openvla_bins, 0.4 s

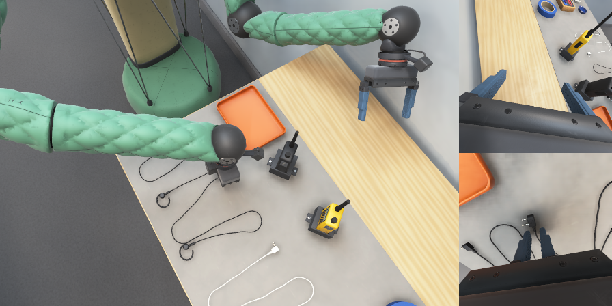R -22 60 917, -7 38 92, 35 87 -34, 18. L 394 -98 835, 2 93 37, -99 7 -12, 110. Camera 901, -1 -36 -93

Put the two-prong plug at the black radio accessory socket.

128 129 131 128 127 126 41 128 128 128 128 128 128 255
